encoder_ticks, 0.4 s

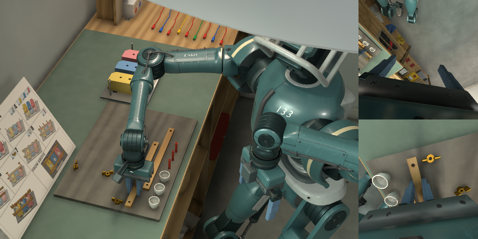R joints 84 32 -98 92 -96 79 11, 482 -127 29, 0 0 -100, 76 -65 0, 19. L joints -10 129 39 117 -45 92 -135, 323 263 345, 0 0 -100, 0 100 0, 110. Torso joints 405. Base. Camera 879 947 1336, -34 -67 -66, -91 42 4
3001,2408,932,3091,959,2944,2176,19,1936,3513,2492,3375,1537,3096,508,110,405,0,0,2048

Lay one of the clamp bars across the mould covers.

3002,2411,933,3078,962,2943,2127,34,1936,3513,2492,3375,1537,3096,508,110,405,0,0,2048
